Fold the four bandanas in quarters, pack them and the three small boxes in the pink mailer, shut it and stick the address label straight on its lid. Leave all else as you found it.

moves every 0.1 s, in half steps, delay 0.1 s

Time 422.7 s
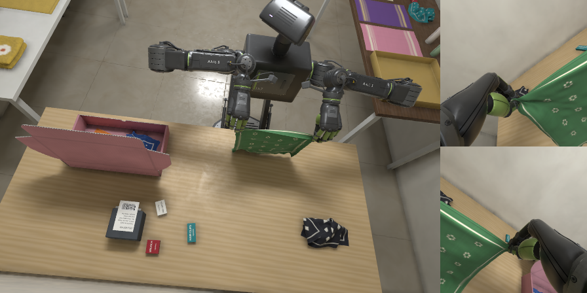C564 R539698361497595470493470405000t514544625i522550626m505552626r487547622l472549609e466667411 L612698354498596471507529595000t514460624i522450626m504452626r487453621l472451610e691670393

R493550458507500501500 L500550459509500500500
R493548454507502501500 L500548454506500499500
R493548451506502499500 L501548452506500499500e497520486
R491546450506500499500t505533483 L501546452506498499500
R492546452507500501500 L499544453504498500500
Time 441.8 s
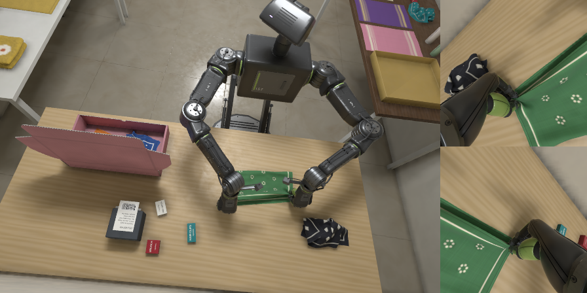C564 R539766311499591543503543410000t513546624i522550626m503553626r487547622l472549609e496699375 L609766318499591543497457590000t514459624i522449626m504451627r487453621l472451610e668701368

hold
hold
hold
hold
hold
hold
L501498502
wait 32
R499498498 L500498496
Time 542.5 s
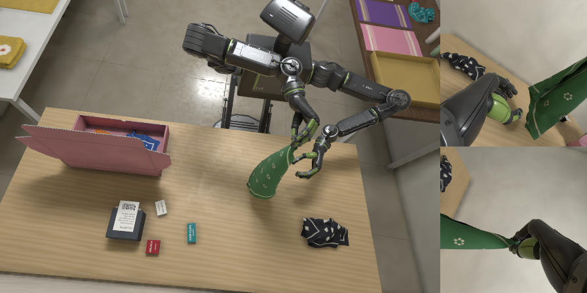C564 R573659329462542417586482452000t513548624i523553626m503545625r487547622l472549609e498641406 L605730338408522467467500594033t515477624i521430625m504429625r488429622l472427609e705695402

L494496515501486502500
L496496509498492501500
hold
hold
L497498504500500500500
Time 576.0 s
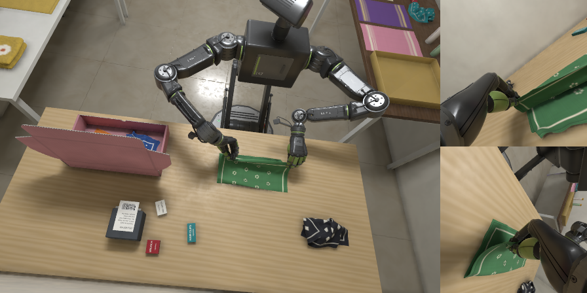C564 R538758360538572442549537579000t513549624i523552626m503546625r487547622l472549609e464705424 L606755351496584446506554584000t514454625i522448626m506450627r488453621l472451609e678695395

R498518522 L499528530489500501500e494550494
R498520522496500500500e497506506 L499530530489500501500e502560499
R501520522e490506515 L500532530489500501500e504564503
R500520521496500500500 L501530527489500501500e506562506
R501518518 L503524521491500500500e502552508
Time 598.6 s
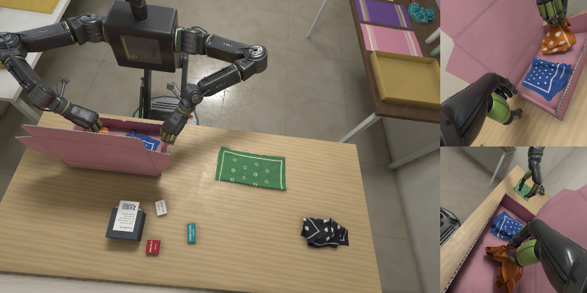C564 R395734379506600499599494485000t515534624i521547625m506549626r487547622l472549610e317691435 L470737373484599495559513580034t515478625i521428626m504429626r488428622l472426609e555682435

R509428495500496491500e507478496 L498470492519492522500
R511428496500496491500e509476495 L496470493520492523500
R513430495499496489500e511480491 L496470493520492523500
R513430495499496489500 L494472494519492522500
R513434495500498491500 L494474494517492523500
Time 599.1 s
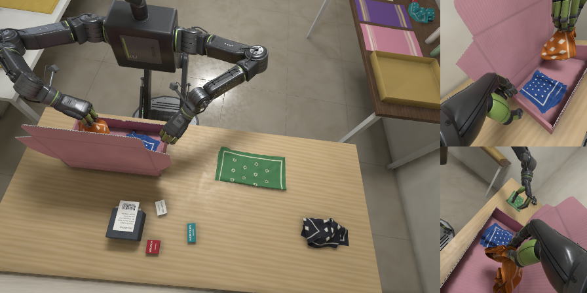C564 R398715378516599499598484488000t515534624i521547625m506549626r487547622l472549610e319686434 L468729371463592511550510586034t515478625i521428626m504429626r488428622l472426609e556683435

R513436495499498489500 L494476494516492525500
R515436494499498489500 L494476497516492525500
R517438493499498489500e517480489 L492476498515494524500
R519438494499498489500 L491478496515494524500
R522440495499498489500 L489478497516492525500
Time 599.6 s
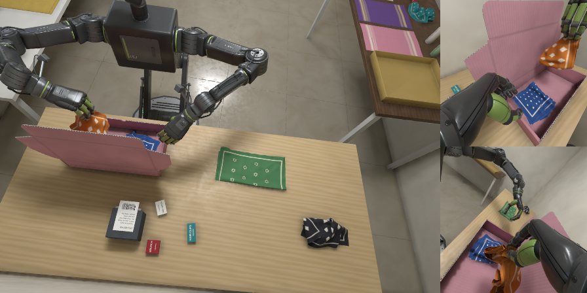C564 R403697375525597498596475490000t515534624i521548625m506549626r487547622l472549610e323681431 L465723370442579522543507590034t515478625i521428626m504429626r488428622l472426609e557687435

R522442495499498489500 L489478497516492525500
R524444494499498489500 L487480498516492525500e502508499
R526444493499500489500 L487482498516492525500e502508499
R524448494499500489500 L488484500515492524500e502512499
R520458496498498492500 L489486501511494519500e502512499
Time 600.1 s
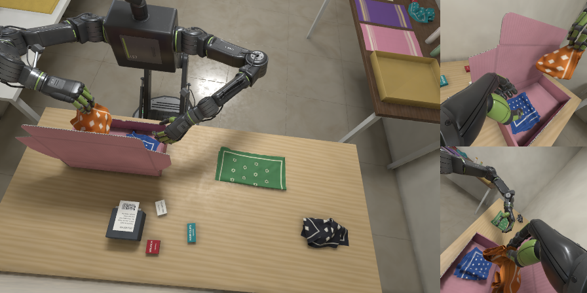C564 R410682373535594498593465492000t515534624i521548625m506549626r487547622l472549610e329677426 L462717369424559527535501594034t515478625i521428626m504429626r488428622l472426609e557690435

R513470499499498494500 L489490501508496514500e498504497
R507486501 Le499500498
R500496500 L497496502501500502500
L499496503
hold
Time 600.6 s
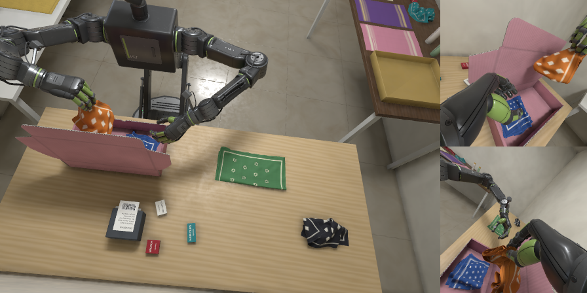C564 R412679372537593498593463493000t515534624i521548625m506549626r487547622l472549610e331676425 L460716369420553528533500594034t515478625i521428626m504429626r488428622l472426609e557691435

hold
hold
hold
R497498504 L497498504
L496498505
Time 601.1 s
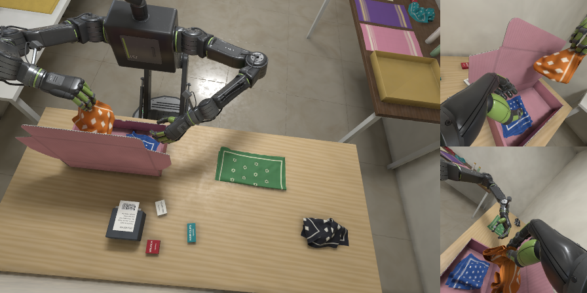C564 R412679372537593498593463493000t515534624i521548625m506549626r487547622l472549610e331676425 L460716369420553528533500594034t515478625i521428626m504429626r488428622l472426609e557691435

hold
hold
hold
hold
hold
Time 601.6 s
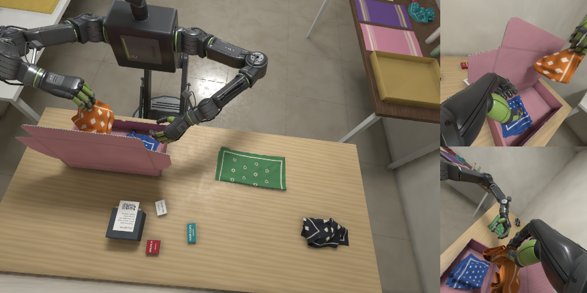C564 R412679372537593498593463493000t515534624i521548625m506549626r487547622l472549610e331676425 L460716369420553528533500594034t515478625i521428626m504429626r488428622l472426609e557690435

hold
hold
hold
hold
hold
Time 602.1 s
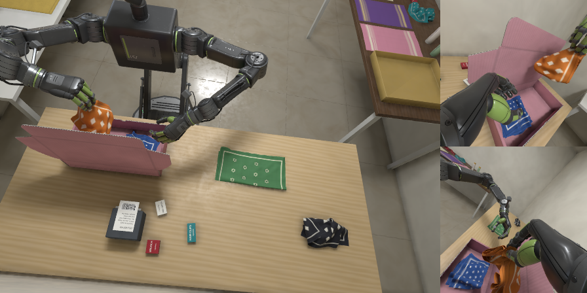C564 R412679372537593498593463493000t515534624i521548625m506549626r487547622l472549610e331676425 L460716369420553528533500594034t515478625i521428626m504429626r488428622l472426609e557690435

hold
hold
B500504500
B500511500
B500519500
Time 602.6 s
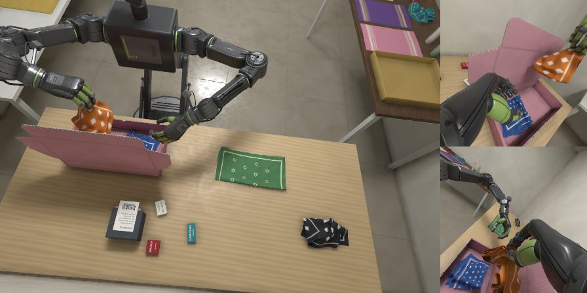C564 R412679372537593498592463493000t515534624i521548625m506549626r487547622l472549610e331676425 L460716369420553528533500594034t515478625i521428626m504429626r488428622l472426609e558690435

R508498502 B500526500
B500533500
B500540500
B499545501
B499550501
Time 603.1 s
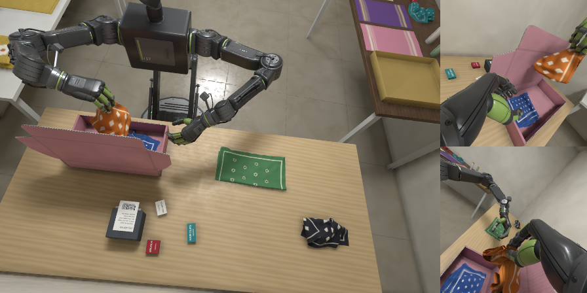C564 R433679371537593498593463493000t515534624i521548625m506549626r487547622l472549610e352676424 L481716367420553528533500594034t515478625i521428626m504429626r488428622l472426609e578691433

B500555500
B500559500
B499562500
B499564500
B500564500
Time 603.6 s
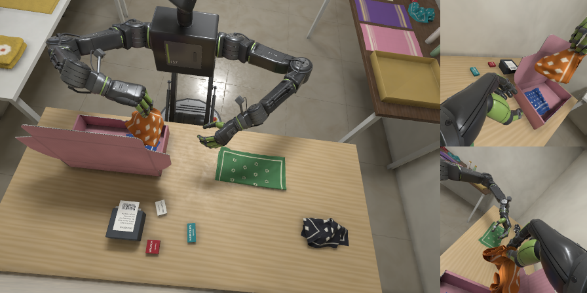C564 R462679369537593498593463493000t515534624i521548625m506549626r487547622l472549610e378676422 L510716366420553528533500594034t515478625i521428626m504429626r488428622l472426609e604690432

B500565501
B500563501
B499562501
B499559500
B500555500
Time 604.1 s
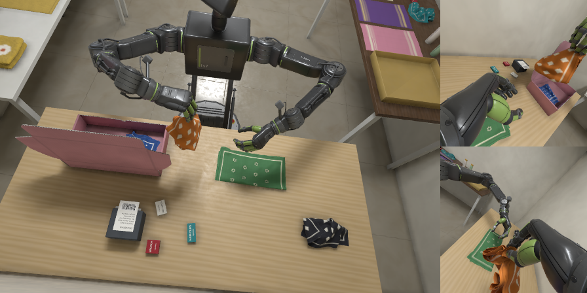C564 R501679367537593498593463493000t515534624i521548625m506549626r487547622l472549610e419676420 L549716364420553528533500594034t515478625i521428626m504429626r488428622l472426609e645690430

B500552500
B500547500
B500540500
B500534501
B500527500
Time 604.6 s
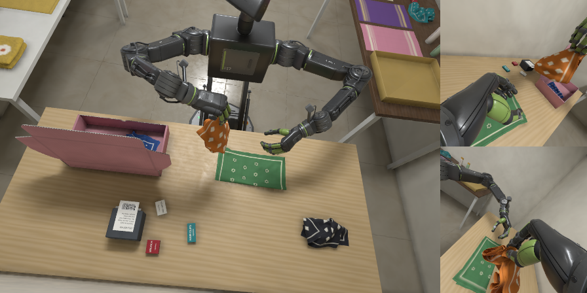C564 R524679365537593498593463493000t515534624i521548625m506549626r487547622l472549610e440676418 L572716362420553528533500595034t515478625i521428626m504429626r488428622l472426609e666690428

B500520500
B499512500
hold
hold
hold
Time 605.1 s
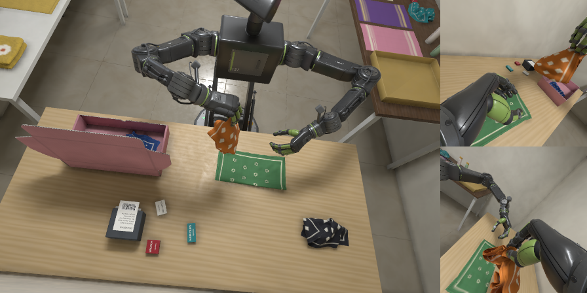C564 R531679365537593498593463493000t515534624i521548625m506549626r487547622l472549610e449676418 L579716362420553528533500594034t515478625i521428626m504429626r488428622l472426609e676690428

hold
hold
hold
hold
hold
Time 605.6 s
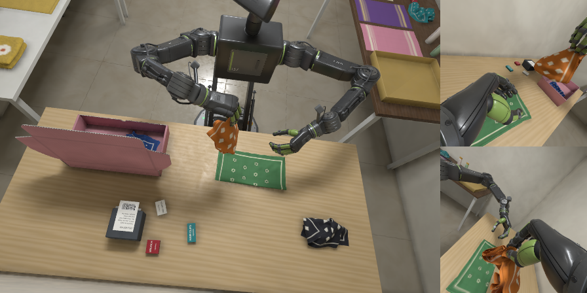C564 R531679365537593498593463493000t515534624i521548625m506549626r487547622l472549610e449676418 L579716362420553528533500595034t515478625i521428626m504429626r488428622l472426609e676691428

hold
hold
R498516501499500503500 L497498499498506497500
R496536500500500504500 L494498494496512493500
R492552498501500506500 L491498489493516488500
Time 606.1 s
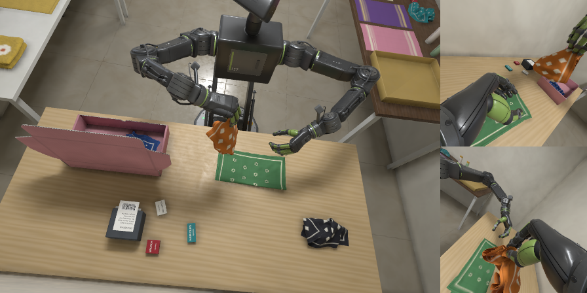C564 R531683365535594498593465493000t515534624i521548625m506549626r487547622l472549610e448678418 L578716361423555530537501593034t515478625i521428626m504429626r488428622l472426609e674690426

R487564498500500509500 L489498488490520487500
R487568501500500512500e489516504 L487498489490522485500
R487564501500500512500e488514507 L488500491491522484500
R488560502500500512500e490516503 L490498490491522484500
R488560502501500511500e492518502 L490500490490522485500
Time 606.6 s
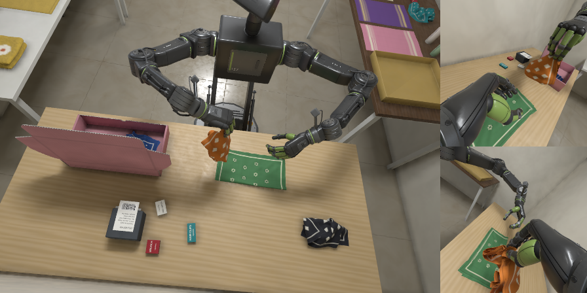C564 R527699364527596498596473493000t515534624i521548625m506549626r487547622l472549610e446682418 L576717358437567539553502585034t515478625i521428626m504429626r488428622l472426609e669689419

R485558502500500509500e492516502 L490502490490522485500
R483556503500500509500 L487502489490522485500
R483552503500500509500 L487502489490522485500
R484550504500500509500 L488504491488522486500
R482546505499500507500 L489502492486522487500
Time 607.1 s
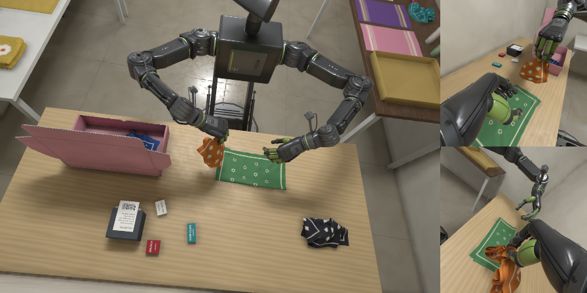C564 R522717364518598499598482493000t515534624i521548625m506549626r487547622l472549610e443688420 L574718354458580543572501570034t515478625i521428626m504429626r488428622l472426609e659686409

R481542506498500505500 L487504493484522488500
R477540508500500504500 L487506493483524489500
R477538508500500504500e488508511 L487506493483524489500e468490479
R475538509500500504500 L488508495484524488500
R475538512500500504500 L488508495484524488500
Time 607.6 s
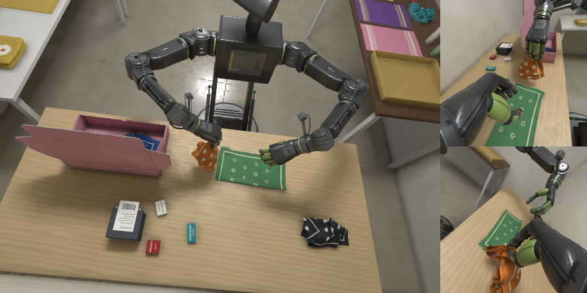C564 R516729366513599499599487492000t515534624i521548625m506549626r487547622l472549610e439692423 L571721352476590537586501552034t515478625i521428626m504429626r488428622l472426609e650684403

R474540510500500504500 L489508492483522491500
R472542511500500504500 L489510492483522491500
R468546513 L492512493484524493500
R466548512 L492512493485524494500
R463550511 L492512493485522497500
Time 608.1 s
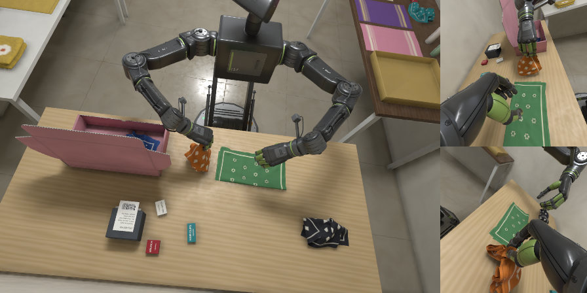C564 R508741368511599499599489492000t515534624i521547625m506549626r487547622l472549610e434698428 L569725349491596527595500531034t515478625i521428626m504429626r488428622l472426609e644685399

R460548515e483514523 L491512491485522497500
R459548516 L493514492485522497500
R458548514 L493514492485522497500
R456546515501500502500 L493514492485522497500
R456544515 L493514492485522497500e482502492
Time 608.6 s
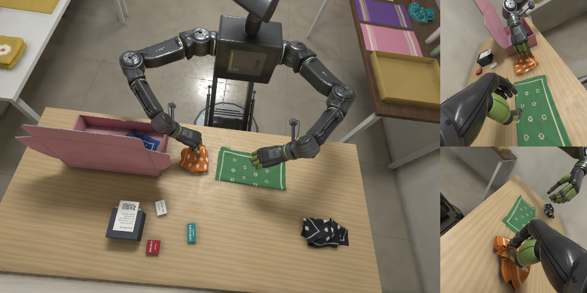C564 R496755372511599499599489492000t515534624i521547625m506549626r487547622l472549610e429703435 L566729346498599514599501510034t515478625i521428626m504429626r488428622l472426609e639687396

R456542515 L494514494483522498500e488502495
R455540514 L495512496482522501500e494506497
R463530511 L496510497487516501500
R477518508 L499506498491510500500
R490508506 L502502499496506500500
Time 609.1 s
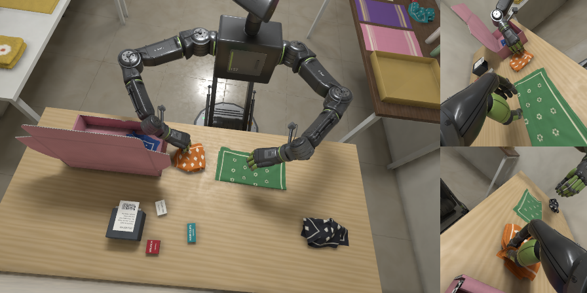C564 R485765374511599499599489492000t515534624i521547625m506549626r487547622l472549610e426706441 L565733343500600501600500493034t515478625i521428626m504429626r488428622l472426609e637688395

hold
L502498503
R503496501
hold
hold
R503496501 L503498501
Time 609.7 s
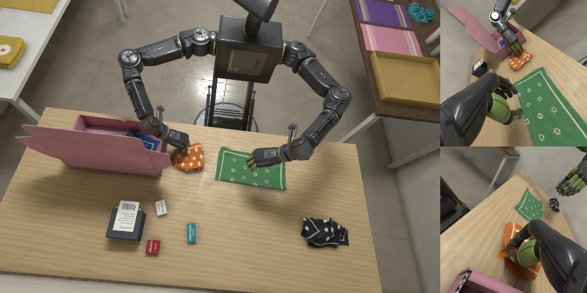C564 R485765375510599499599490492000t515534624i521547625m506549626r487547622l472549610e426706441 L565733343500600500600500492034t515478625i521428626m504429626r488428622l472426609e637688395

R504496500 L505498502
hold
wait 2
Rt504531486i497483492
Rt502519493i499495498m498500498r499509501l499506501
Rt500497499i500516502m498519502r498524502l498519501
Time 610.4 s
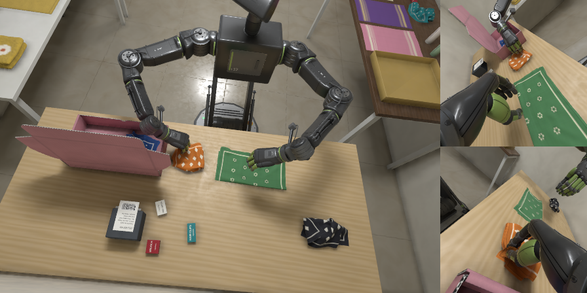C564 R485765374510599499599490492000t515534624i522547625m506549626r487547622l472549610e427706441 L565733343500600500600500492034t515478625i521428626m504429626r488428622l472426609e637688395

Rt500483500i500526501m499526501r500531501l499527500
Rt500478501i499527500m499521500r501521499l500520499
Ri499516499m499512498r502510498l501511499
Rt500493500i500509499m499507499l502507499
Rt500499500
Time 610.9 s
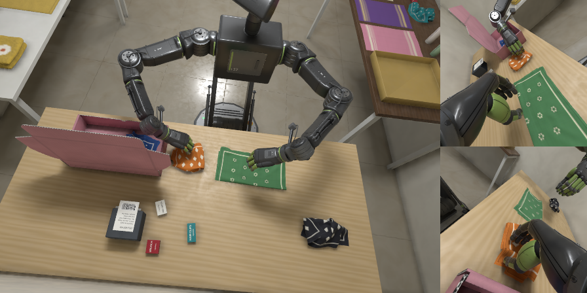C564 R485765374510599499599490492045t515515624i521576626m504575625r488578622l471577610e427706441 L565733343500600500600500492034t515478625i521428626m504429626r488428622l472426609e637688395

Ri500502500m500502500
hold
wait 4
R504494503
R503480501
R503462501
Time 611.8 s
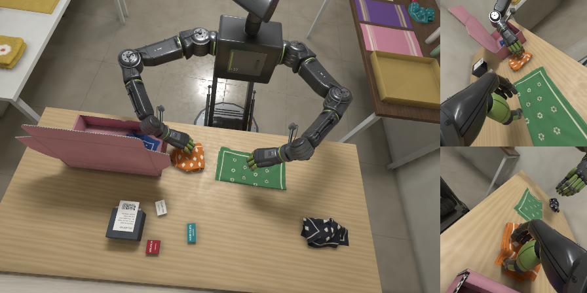C564 R485765374510599499599490492048t515515624i521578625m504578625r488578621l473581609e426706441 L565733343500600500600500492034t515478625i521428626m504429626r488428622l472426609e637688395

R507446501
R513438499499500503500
R522438499501500506500
R533440498500500509500e512470477
R545444495501500511500e518468467
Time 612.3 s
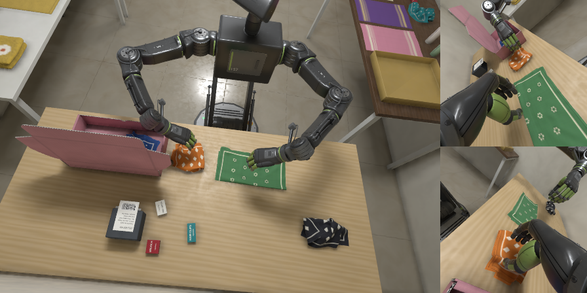C564 R487752374508600499599492492048t515515624i521578625m504578625r488578621l473581609e427702440 L565733343500600500600500492034t515478625i521428626m504429626r488428622l472426609e637688395

R553450496500500509500e520474466
R546464497499500507500e518478471
R534474499500500504500 L501496502
R517486502
hold
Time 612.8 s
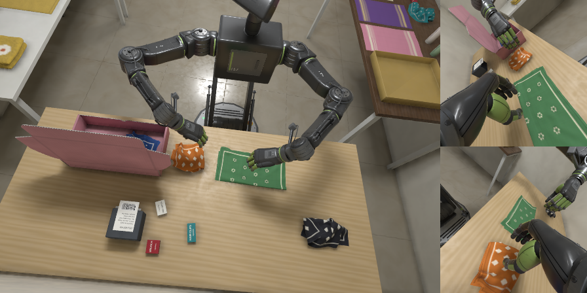C564 R499740373500600500600500492048t515515624i521578625m504578625r488579621l473581609e431695433 L566733343500600500600500492034t515478625i521428626m504429626r488428622l472426609e637688395

hold
hold
hold
hold
B500504500
B502514499
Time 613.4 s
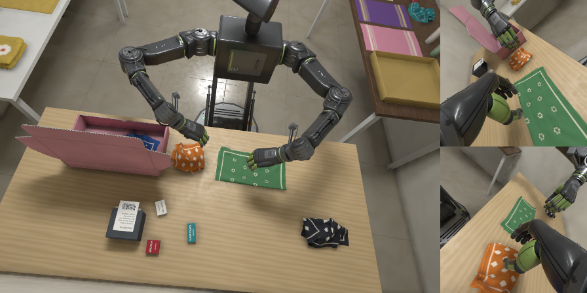C564 R499740373500600500600500492048t515515624i521578625m504578625r488579621l473581609e431695433 L565733343500600500600500492034t515478625i521428626m504429626r488428622l472426609e637688395

B504528499
B505541499
B506550498
B507556497
B507559497
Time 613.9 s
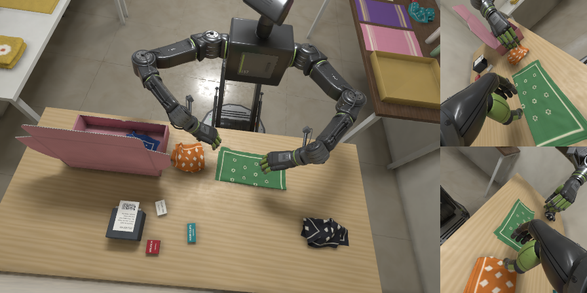C564 R515740370500600500600500492048t515515624i521578625m504578625r488579621l473581609e448695429 L582733340500600500600500492034t515478625i521428626m504429626r488428622l472426609e654688391

B507558498
B506553498
B505544498
B504534498
B503522499
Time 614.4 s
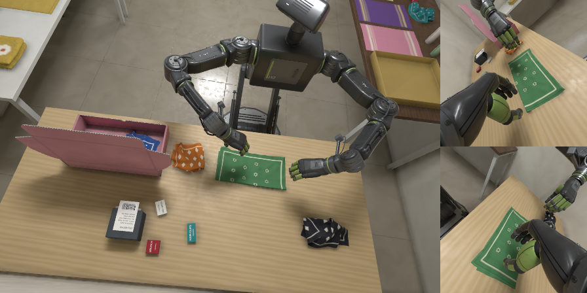C564 R544740365500600500600500491048t515515624i521578625m504578625r488579621l473581609e477695425 L611733334500600500600500491034t515478625i521428626m504429626r488428622l472426609e682688385

hold
R492500502
hold
hold
hold
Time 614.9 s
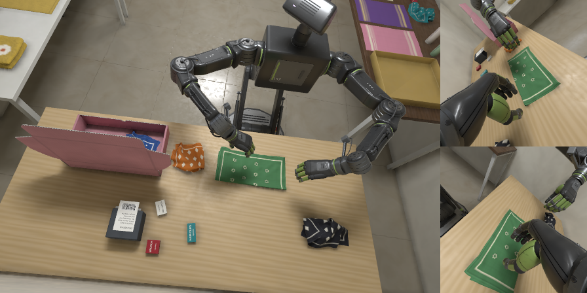C564 R548740364501600500600499491048t515515624i521578625m504578625r488579621l473581609e482695425 L614733333500600500600500491034t515478625i521428626m504429626r488428622l472426609e687688384

hold
hold
hold
R504498503 L499498503t500501500m500499500r500499500l500499500
R520498503 L500500500t500507500i500493500m500493500r500493500l500493500
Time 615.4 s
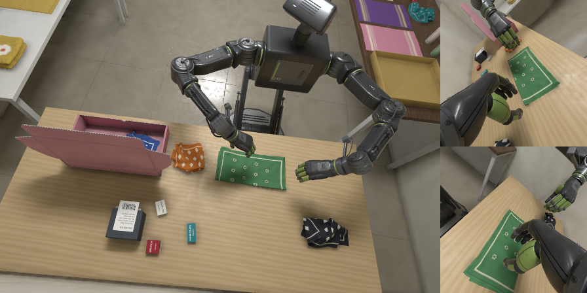C564 R549740364500600500600500491048t515515624i521578625m504578625r488579621l473581609e482695424 L615733333500600500600500491034t515478625i521428626m504429626r488428622l472426609e687688384

R539500501 L499506498
R562502500 L496512497
R575506499 L493518495500498500500
R575510499500498500500e532492459 L490522494
R572512499 L486524496
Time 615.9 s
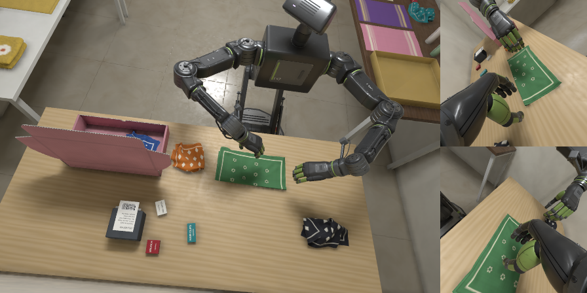C564 R561741363500600500600500491048t515515624i521578625m504578625r488579621l473581609e486695418 L613736332500600500600500491048t515484625i521421626m504422626r488422622l472419609e685690383

R572514499 L483528498
R569518501498500501500 L481530499
R566520500 L479532500498498501500
R564520496e540500464 L479534503
R562526496499498498500e539502467 L477538504
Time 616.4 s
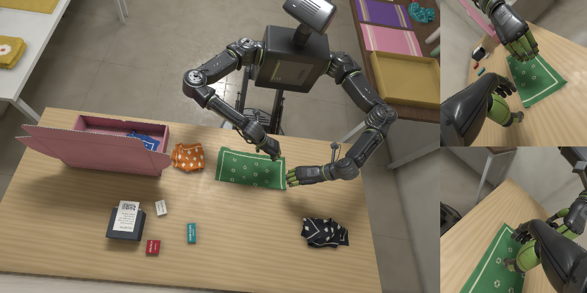C564 R580746363500600500600500492048t515515624i521578625m504578625r488579621l473581609e496694407 L608744331500600500600500492048t515484625i521421626m504422626r488421622l472419609e682694381

R558534497 L474542503
R555542497 L467548502e474520494
R551548497 L463550504
R539540497 L471540505499500503500
R527528499 L480528504
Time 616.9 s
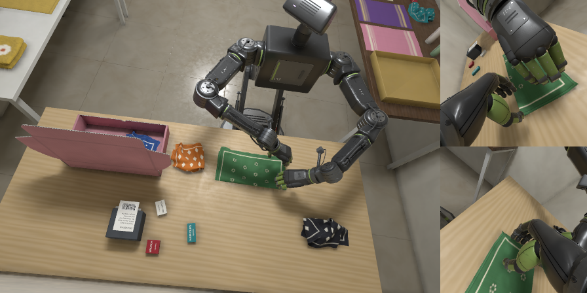C564 R596757361500600501600500493048t515515624i521578625m504578625r488579621l473581609e507697398 L600757331500600500600500492048t515485625i521421626m504422626r488421622l472419609e675700379

R512512500 L489512504
R503502501499500498500
hold
hold
hold
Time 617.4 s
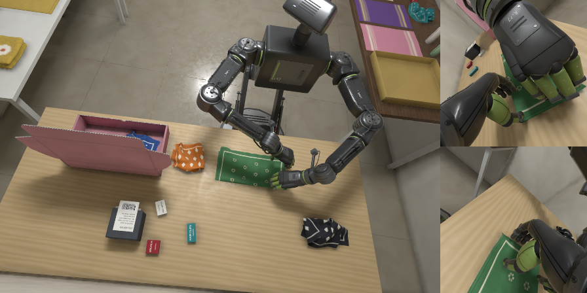C564 R599761361501600500600499493048t515515624i521578625m504578625r488579621l473581609e510700397 L597761331499600500600501493048t515485625i521421626m504422626r488421622l472419609e674702378

hold
R499498503
hold
R499498503
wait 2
R502506503 L501506502
R504514503 L501514502
R505524502 L499522503
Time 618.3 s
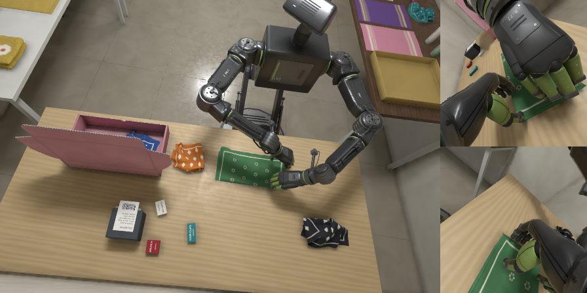C564 R599763361501600500600499493048t515515624i521578625m504578625r488579621l473581609e510701396 L598763331499600500600501492048t515485625i521421626m504422626r488421622l472419609e674703378

R506528499 L500526500
R504524500 L501524502
R503514501 L501514502
R502506503 L499504503
R501500502
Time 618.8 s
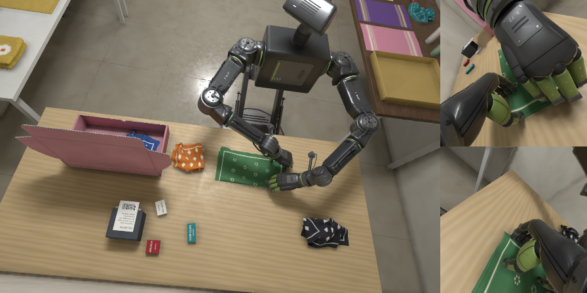C564 R600768361501600500600499493048t515515624i521578625m504578625r488579621l473581609e511704396 L597768331499600500600501493048t515485625i521421626m504422626r488421622l472419609e673707378

R501498502
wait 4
L499498503
hold
hold
hold
R501500502 L501500502
R501504502 L501504502
R499506503 L499506503
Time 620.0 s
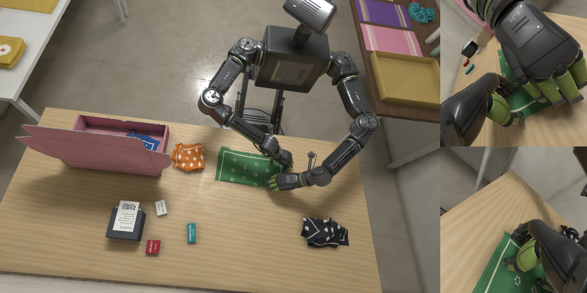C564 R600769361501600500600499493048t515515624i521578625m504578625r488579621l473581609e512704396 L597768331499600500600501493048t515485625i521421626m504422626r488421622l472419609e673707378

R499506503 L499506503
R499508503 L501508502
R500510500 L503508501
L503508501
Lt501500500m499499500
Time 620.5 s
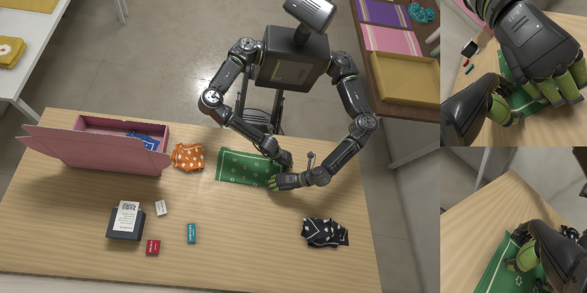C564 R601769360501600500600499493048t516515624i521578625m504578625r488579621l473581609e512705396 L597769331498600499600502492048t514485624i521421626m504422625r488421622l472419609e673708378

R499508503t499501500
hold
Li500501500
Ri501501500 Lt501500500
Rt499502500m500501501
Rt499506500i500495500m500496501r500495500l500495500 Lt501495500i500506500m500504501r500505500l500505500
Rt500505500 L503508501
Rt500505500i500495500m500495500r500495500 Lm500504500r500505500l500505500
Rt500505500i500495500m500495500r500495500l500495500 Lt500495500i500506500m500505500r500505500l500505500
